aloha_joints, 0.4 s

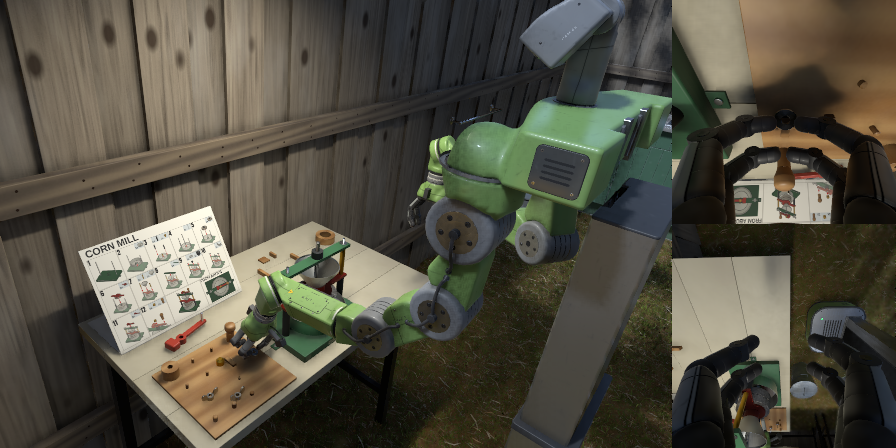R joints 30 -14 88 35 127 148 -88, 458 -377 252, 0 14 -99, -100 -1 0, 53, tips 18 -35 146, 18 35 146, -18 35 146, -18 -35 146. L joints 3 3 29 53 21 -76 -71, 604 232 26, 36 4 -93, -2 100 3, 16, tips 19 17 130, 18 -15 131, -18 -11 129, -18 11 129. Torso joints 811. Base. Camera -178 856 932, 56 -69 -46, -75 -66 7
[0.060, 0.058, 0.514, 0.928, 0.360, -1.335, -1.238, 0.13, 0.019, 0.017, 0.130, 0.018, -0.015, 0.131, -0.018, -0.011, 0.129, -0.018, 0.011, 0.129, 0.518, -0.238, 1.540, 0.604, 2.217, 2.591, -1.541, 0.42, 0.018, -0.035, 0.146, 0.018, 0.035, 0.146, -0.018, 0.035, 0.146, -0.018, -0.035, 0.146, 0.811, 0.000, 0.000, 0.000]

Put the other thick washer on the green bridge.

[0.060, 0.057, 0.517, 0.929, 0.362, -1.342, -1.236, 0.01, 0.018, 0.013, 0.130, 0.018, -0.009, 0.129, -0.018, -0.010, 0.129, -0.018, 0.010, 0.129, 0.518, -0.238, 1.539, 0.604, 2.218, 2.591, -1.541, 0.43, 0.018, -0.035, 0.147, 0.018, 0.035, 0.146, -0.018, 0.035, 0.146, -0.018, -0.035, 0.146, 0.811, 0.000, 0.000, 0.000]
